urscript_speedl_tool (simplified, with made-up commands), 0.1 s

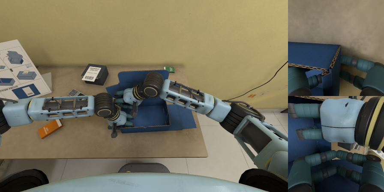R -105 494 289, -62 78 12, -79 -62 -5, 0, tips 19 -5 109, 19 7 109, -19 7 109, -19 -5 109. L -102 594 218, 19 98 1, -98 20 -6, 12, tips 19 14 107, 19 -14 108, -19 -14 108, -19 14 108. Base. Head 0 56. Camera 601, 0 83 56, 100 0 0

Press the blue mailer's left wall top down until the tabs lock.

right: speedl(in_tool([-0.029, -0.003, 0.092, -0.16, -0.06, -0.03]), a=5)
right: rq_move(255)
right: set_thumb([0.000, 0.000, 0.000])
right: set_index([0.000, 0.000, 0.000])
right: set_middle([0.000, 0.000, 0.000])
right: set_ring([0.000, 0.000, 0.000])
left: speedl(in_tool([0.000, 0.000, 0.000, 0.00, 0.00, 0.00]), a=5)
left: rq_move(231)
left: set_thumb([0.000, 0.000, 0.000])
left: set_index([0.000, 0.000, 0.000])
left: set_middle([0.000, 0.000, 0.000])
left: set_ring([0.000, 0.000, 0.000])
set_base([0.000, 0.000, 0.00])
set_head([0.00, 0.00])
